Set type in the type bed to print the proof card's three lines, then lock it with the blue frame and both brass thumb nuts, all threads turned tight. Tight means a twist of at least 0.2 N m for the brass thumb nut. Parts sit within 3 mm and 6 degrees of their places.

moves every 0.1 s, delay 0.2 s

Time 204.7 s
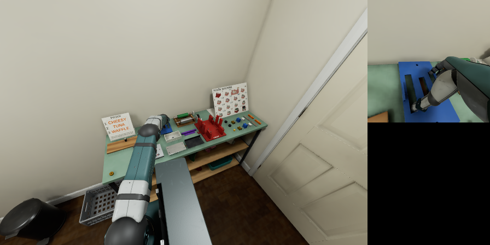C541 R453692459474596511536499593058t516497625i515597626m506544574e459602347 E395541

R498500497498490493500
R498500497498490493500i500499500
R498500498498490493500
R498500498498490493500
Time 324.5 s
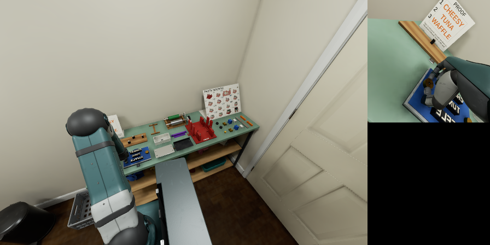C541 R393694372496600498457500590010t513529607i518564607m507544563e427561318 E395541

R502502500497512508500
R502502501497512508500
R502502501498511508500
R502502501498509507500
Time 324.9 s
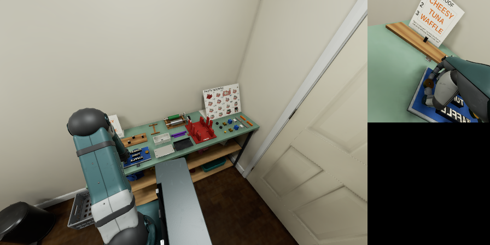C541 R393694372484599496473500596010t511529607i518564607m507545562e427561319 E395541

R502502501498508505500t510512494
R502502501499505503500
hold
Rt513512494
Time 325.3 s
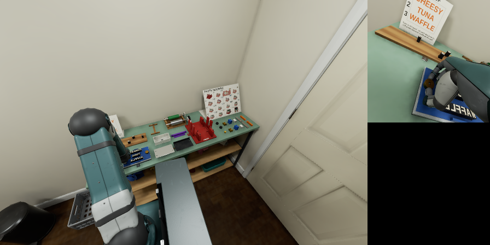C541 R393694372475597496484500599010t509529606i518564608m507545562e428561319 E395541

hold
hold
R499500500500500500500
hold
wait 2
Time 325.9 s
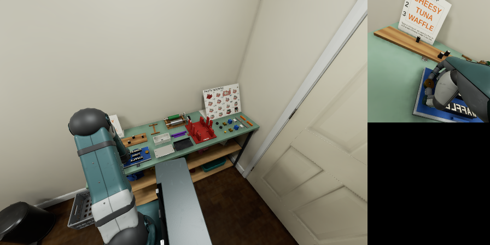C541 R392694371475597496484500599010t514529607i517565608m507545562e427561319 E395541

R502501501500501500500t506510496i502489495
R502502501t501504498i501496498
R502502501499501500500t498499500i500501500
R502502501t497497500i500503500
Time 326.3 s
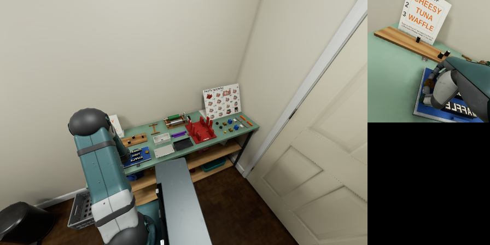C541 R393694372475597497484499599011t517528607i518564608m507545562e428561319 E395541

Rt497494501i499506500
Rt498492500i499509500m500499505
Rt499492501i499506500m500499506
Rt499493500m500500506
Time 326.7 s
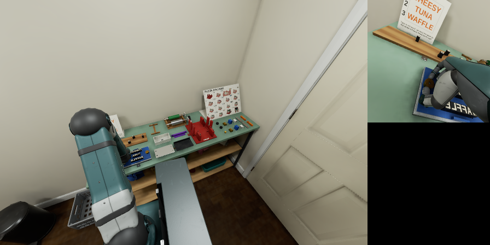C541 R393695372475597496485500599016t516525606i517568608m507545563e428562320 E395541

Rt500496500m500500506
Rm500500506
Rt501501500i500498499
Rt501505499i501495498m499500500
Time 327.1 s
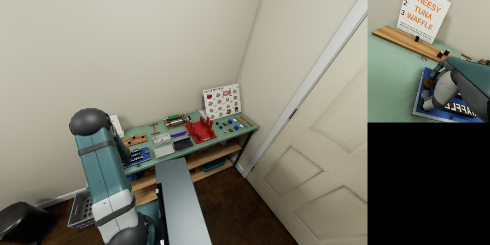C541 R393695372475597496485500599024t516519606i517573608m507544571e428562320 E395541

Rt501508499i501493498m500500497
hold
R500493500t500499501i499504502m500500502
R500482500t500496501i499506502
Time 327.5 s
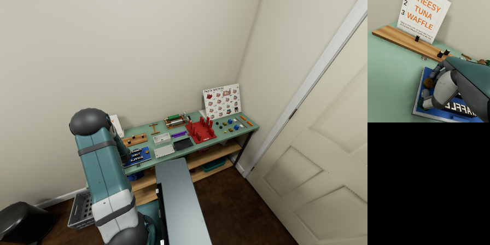C541 R393695372475597496485500599016t517524605i518567606m506544571e428562320 E395541

R503469499
R506459499501499499500
R515459496501497496500
R527464493502496493500
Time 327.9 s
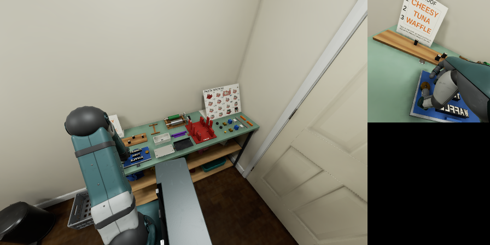C541 R394685372475597496485500599021t517521606i517572608m506543574e433553312 E395541

R536471492502495491500
R539474491502494490500
R538477491502494490500
R536479492501495490500
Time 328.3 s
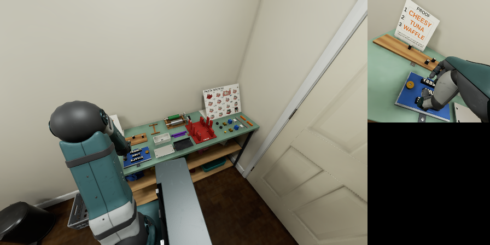C541 R407670369486599498479499598022t517521606i517572608m506544574e443542298 E395541

R529484494501496492500
R520489496501498495500
R511494498500499497500
hold
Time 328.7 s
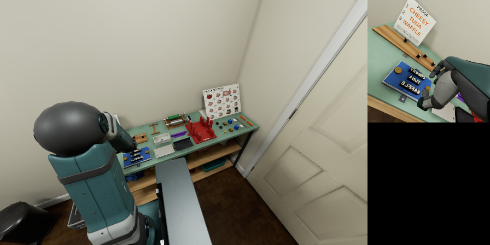C541 R421662365498600500472499596022t517521606i517572608m506544574e449538289 E395541

R502500501
hold
hold
hold
